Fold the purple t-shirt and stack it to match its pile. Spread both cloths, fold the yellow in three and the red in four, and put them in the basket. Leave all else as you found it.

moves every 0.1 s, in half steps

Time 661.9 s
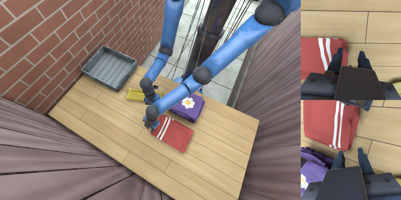C566 R499725331528586457407535510035e517687428 L487728304491599489423500564040e558653353

hold
hold
hold
hold
L500498500
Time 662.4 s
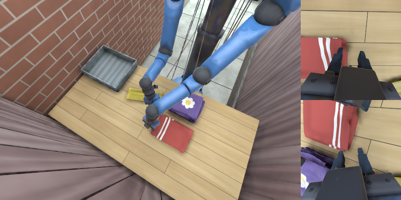C566 R499725331527586457407535510035e517687428 L487728304491599489423500564040e558653353

R503500501
L497498499
hold
hold
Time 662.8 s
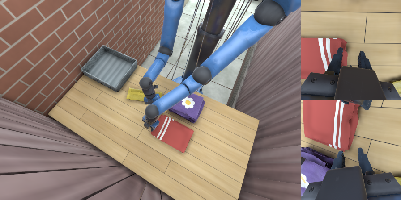C566 R499725332527586457407535510035e517687428 L487727303491599489423500564040e558653353

hold
R494496494504514500520 L517496493502512499515
R490492490510528501500 L530490484503522496500
R486490487513534502500 L537490480503526496500
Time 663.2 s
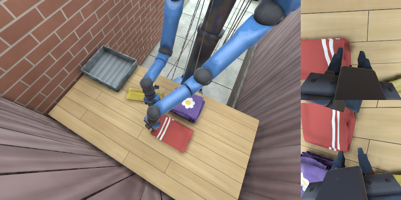C566 R498724330523588458408534521035e517686427 L490727302492599490429501571040e560655352

R486492487513534502500 L536488478503526496500
R486492487513532502500 L535490481503526496500
R486492487513532502500 L532488480503526496500
R487492489513532502500 L533490482504526495500
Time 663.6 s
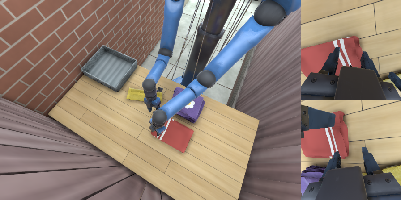C566 R495723327511592462417529547055e516685423 L498724297493600494445501583055e565658350

R487492489513532502500 L535490481504526495500
R487490489514532504500 L535490481503528496500
R487490489514532504500 L535488481502528495500
R487492489513532502500 L535488481502526495500
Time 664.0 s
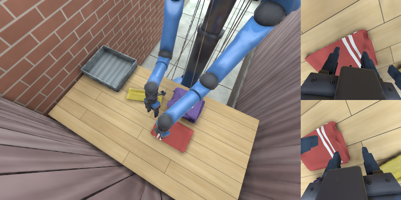C566 R492721325502595469428523566055e516683417 L504722294494600497461500592055e568659348

R488492491512532501500 L532490480503524496500
R489494488511532499500 L525494487503524496500
R488498486510534497500 L516496491502524499500
R487500484509534495500 L511498494502522499500
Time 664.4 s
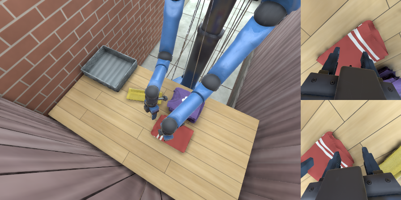C566 R489720322495598479450516585055e514680409 L511720290497600500482499598055e570659345

R489500483509532495500 L509500495504522498500
R490500485509532495500 L511500494504522498500
R490500485509532495500 L511500494504522498500
R490500485509532495500 L511500494504522498500
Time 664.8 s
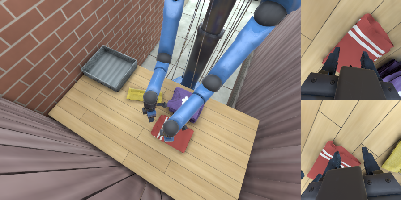C566 R487720319495599486471512595055e512676402 L513721289498600503496497600055e570657344

R490498485507534496500 L511498494502524499500
R490498485507534496500 L511498494502524499500
R490500485509532495500 L511498494504522498500
R490500485509532495500 L511500494504522498500
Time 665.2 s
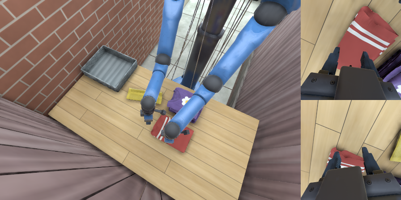C566 R484720315496600495499505600055e510671394 L515720287500600505516495599055e570656342

R490500485509532495500 L511500494504522498500
R490500485509532495500 L511500494504522498500
R490498485509534495500 L511498494502522499500
R490498485507534496500 L511498494502522499500
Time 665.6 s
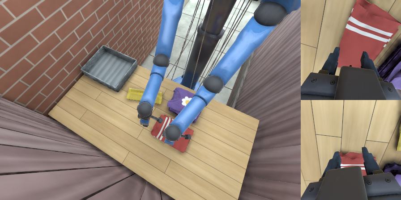C566 R482721312500600503525497597055e507663387 L518721286502600507533492594055e570654340

R491498484507532496500 L511500494504522498500
R491498482509532495500 L511498494504522498500
R491498484509530495500 L511498494502522499500
R495500491504518498500 L507500496502514499500
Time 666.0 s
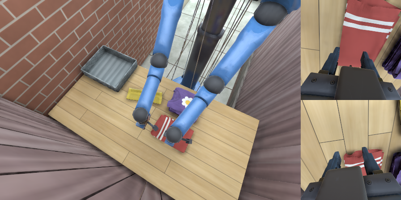C566 R480720308504599509547490587055e503653378 L520720284505599509548490587055e570653338

R499500498500506500500
hold
hold
hold
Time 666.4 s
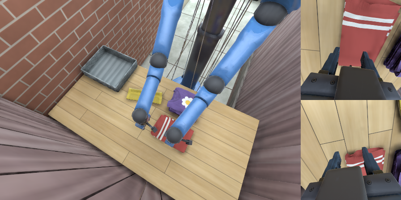C566 R480720308505599509550490586055e502653378 L520720284505599509550489586055e570652338

hold
B500509500
B501524500
B502538500
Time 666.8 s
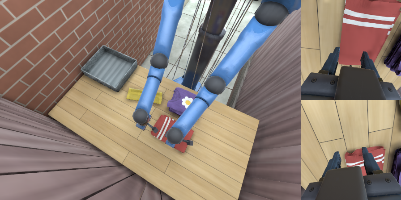C566 R482721307505599508550490586055e506653376 L523720283506599509550489586055e574652336

B502545501
B502544502
B501535501
B501518500
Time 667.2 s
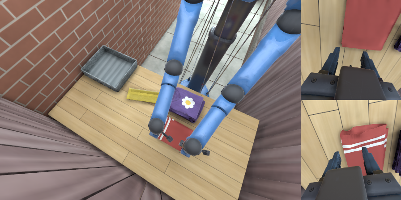C566 R501720294504599509549490586055e522653365 L542721270505599510550489586055e590652325

hold
hold
R489500506
hold
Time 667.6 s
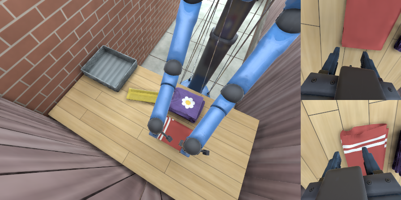C566 R498721296505599509550490586055e522653365 L539720272506599509550489586055e590652325

hold
hold
hold
hold
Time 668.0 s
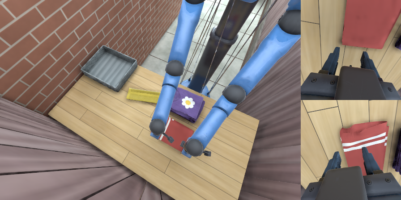C566 R501720294504599509549490586055e523653365 L541721271505599510550489586055e590652325

hold
hold
R502504499 L502506499
R504518498e500518500 L504520498e500518500
